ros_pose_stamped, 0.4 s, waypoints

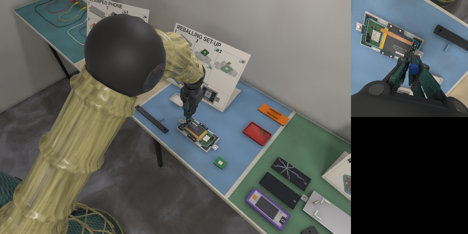R 761 -350 95, -1 1 -100, 18 98 1, 8. Base. Camera 218 -550 856, 52 26 -81, 44 -90 -1
pose: {position: {x: 0.7614, y: -0.3501, z: 0.0953}, orientation: {x: -0.089, y: -0.996, z: -0.004, w: 0.003}}
gripper: {position: 0.0083}
base: {forward: 0.0000, left: 0.0000, turn_left: 0.000}

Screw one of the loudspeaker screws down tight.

pose: {position: {x: 0.7583, y: -0.3566, z: 0.0939}, orientation: {x: -0.246, y: -0.969, z: -0.002, w: 0.003}}
gripper: {position: 0.0068}
